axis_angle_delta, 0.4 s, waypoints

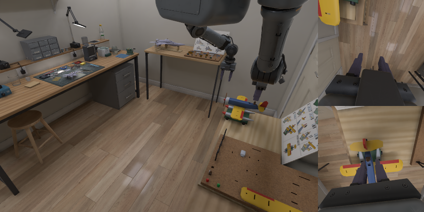R 492 -31 1008, 0 0 -100, -81 -58 0, 27. L 565 274 991, 0 0 -100, -53 85 0, 48. Base. Camera -459 -547 1534, 41 73 -55, 87 -49 1

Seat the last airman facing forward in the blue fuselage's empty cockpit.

right position: -7.3 -2.9 0.2; rotation: 0.00 -0.01 1.00 25.8
left position: -0.1 0.0 0.0
base: 0.0 0.0 0.0
